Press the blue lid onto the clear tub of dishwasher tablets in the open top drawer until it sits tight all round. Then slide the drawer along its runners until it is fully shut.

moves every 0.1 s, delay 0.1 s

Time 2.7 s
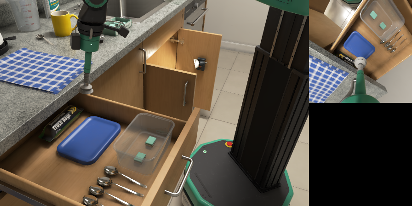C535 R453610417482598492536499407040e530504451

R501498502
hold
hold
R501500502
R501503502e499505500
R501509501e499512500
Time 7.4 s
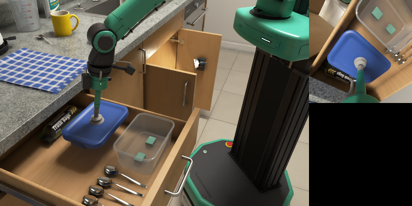C535 R461634414485599493536498407000e534526449

R550498483501500498500
R550500482501499498500
R545501483500499498500
R539501486500500498500
R532501489
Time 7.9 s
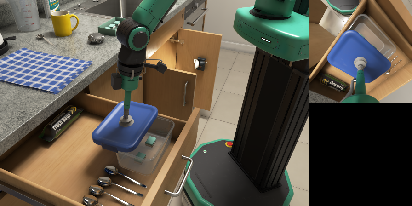C535 R484633406489599494536498407000e542515444

R524501491499500499500
R513501496
hold
R499500500
hold
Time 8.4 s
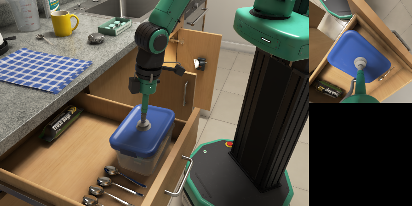C535 R495633402491599493536497407000e547511442

hold
hold
R498501499
R497502498
hold
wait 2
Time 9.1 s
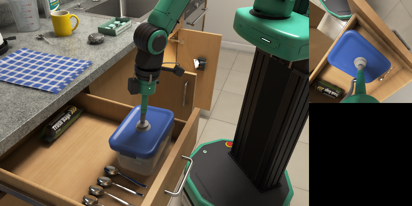C535 R494633402491599493536497407000e547512441

R499502500500500502500
R499505499
R500507499
R500507500
R503504502
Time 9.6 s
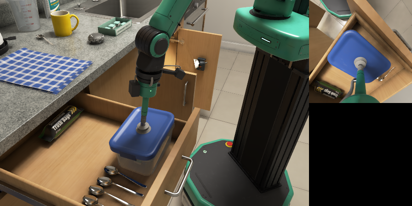C535 R494636402490599494536498407000e547513441

R506502503
R505501503499500502500
R503503502499500503500
R500504501499500504500
R500506500499501505500
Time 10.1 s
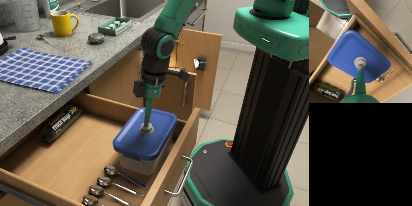C535 R497636403487599493536498407000e548511441

R500507500499501505500
R500508500498500504500
R500510500
R500512501
hold
